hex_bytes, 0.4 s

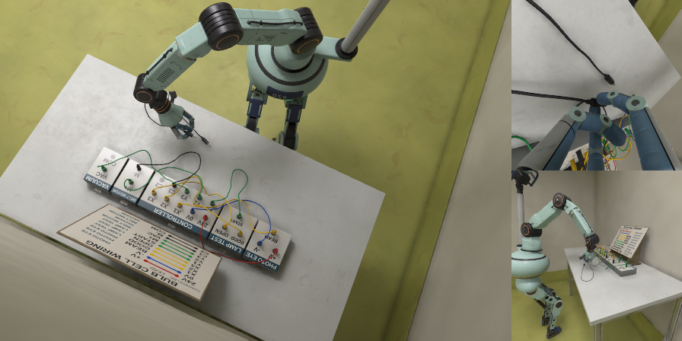R -89 1471 606, 50 83 -25, 72 -56 -41, 17, tips 0 27 100, 10 2 142, -11 3 143. Base. Camera 1531, 11 95 30, 99 -11 0

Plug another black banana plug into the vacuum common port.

77C7FA71F7CD702B93FBF800800800800800800800800800800800800
